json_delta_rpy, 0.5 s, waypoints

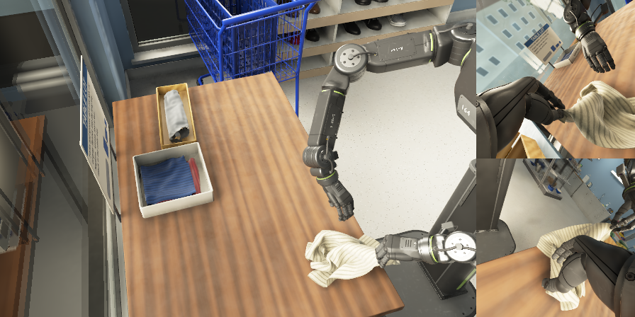R 455 -37 893, -1 2 -100, -48 88 2, 40, tips 13 13 104, 18 65 106, 3 65 105, -11 66 102, -23 68 91. L 450 183 989, 22 -15 -96, -79 55 -27, 0, tips 11 -32 104, 20 -40 105, 2 -40 106, -11 -38 102, -24 -40 92. Base. Camera 902 576 1906, -14 -66 -74, -97 25 -3

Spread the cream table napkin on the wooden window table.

{"right": {"position": {"x": -3.4, "y": 2.9, "z": 4.0}, "rotation": {"roll": -0.1, "pitch": 0.1, "yaw": -9.4}, "thumb": {"thumb_x": -0.5, "thumb_y": -0.1, "thumb_z": 0.3}, "index": {"index_x": 0.0, "index_y": 0.1, "index_z": 0.0}, "middle": {"middle_x": -0.3, "middle_y": -0.1, "middle_z": -0.3}, "ring": {"ring_x": 0.0, "ring_y": 0.1, "ring_z": 0.0}, "little": {"little_x": -0.3, "little_y": -0.8, "little_z": 0.3}}, "left": {"position": {"x": 36.4, "y": 1.0, "z": 15.0}, "rotation": {"roll": -0.4, "pitch": -0.4, "yaw": 0.0}, "thumb": {"thumb_x": 3.4, "thumb_y": -19.5, "thumb_z": -7.8}, "index": {"index_x": -3.2, "index_y": 9.1, "index_z": -4.3}, "middle": {"middle_x": 2.4, "middle_y": 7.8, "middle_z": -3.9}, "ring": {"ring_x": 0.0, "ring_y": 0.3, "ring_z": 0.0}, "little": {"little_x": 0.1, "little_y": 0.0, "little_z": 0.0}}, "base": {"forward": -0.1, "left": 0.0, "turn_left": 0.0}}
